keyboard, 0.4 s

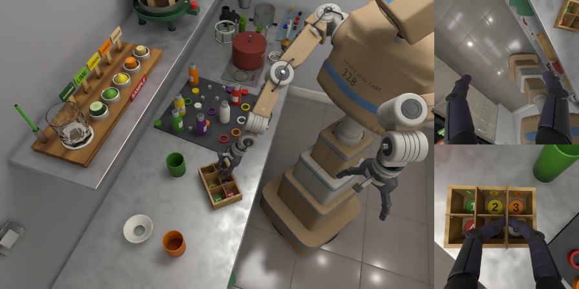R 1 1174 660, -47 87 -15, -34 -2 94, 0, tips 0 -6 145, 0 6 146. L 380 772 357, 0 100 0, -57 0 82, 126, tips 0 75 146, 0 -74 147. Base. Camera 1260, -1 83 56, 100 1 0

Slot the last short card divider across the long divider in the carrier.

R> f16 s1
